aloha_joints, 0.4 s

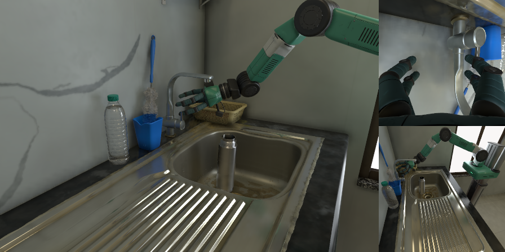R joints 15 64 78 -60 -47 -57, 835 -39 930, 84 44 -31, -47 88 -2, 96, tips 18 -58 146, 18 54 148, -18 58 147, -18 -58 146. Torso joints 801. Camera 306 794 1191, 48 -81 -33, -86 -51 0
[0.257, 1.125, 1.354, -1.055, -0.822, -0.994, 0.76, 0.018, -0.058, 0.146, 0.018, 0.054, 0.148, -0.018, 0.058, 0.147, -0.018, -0.058, 0.146, 0.801]

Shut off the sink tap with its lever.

[0.248, 1.121, 1.367, -1.041, -0.830, -0.991, 1.00, 0.018, -0.059, 0.146, 0.018, 0.096, 0.131, -0.018, 0.058, 0.147, -0.018, -0.058, 0.146, 0.801]
